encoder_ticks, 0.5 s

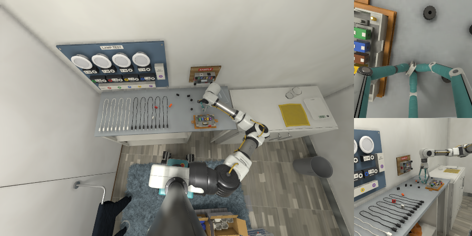R joints 67 44 -74 108 71 -93 69, 588 -185 22, 0 0 -100, 99 -15 0, 11, tips 0 -15 200, 10 6 199, -7 5 200. Torso joints 340. Base. Camera 108 5 1042, 34 4 -94, 10 -99 0
2811,2551,1210,3279,2858,989,2838,11,0,-15,200,10,6,199,-7,5,200,340,0,0,2048

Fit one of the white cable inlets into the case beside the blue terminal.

2817,2554,1216,3287,2867,979,2839,0,0,-3,196,0,-1,195,3,-4,195,340,0,0,2048
